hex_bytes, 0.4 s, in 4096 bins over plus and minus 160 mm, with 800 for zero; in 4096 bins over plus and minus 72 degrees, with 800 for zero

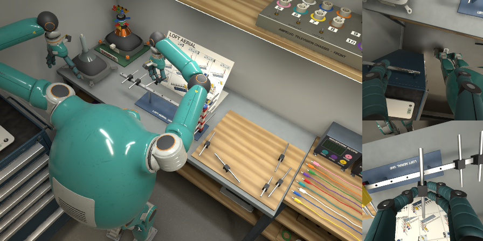R -62 987 1041, -1 100 0, -69 -1 72, 15, tips 0 -16 145, 12 16 146, -12 16 147. L -458 853 930, 0 100 0, 89 0 -46, 126, tips 0 75 145, 12 -74 147, -12 -74 147. Base. Camera 1186, 5 78 62, 100 -6 0

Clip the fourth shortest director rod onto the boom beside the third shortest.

907B358E17FC7FF6D1FF3800800800800800800800800800800800800800800800000800800800800800800800800800800800800
